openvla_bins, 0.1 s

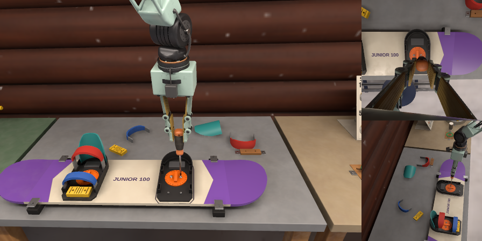R -7 44 849, 5 83 56, 98 6 -18, 32. Camera 717, -3 -86 -51

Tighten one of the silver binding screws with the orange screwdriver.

129 128 128 128 104 114 25
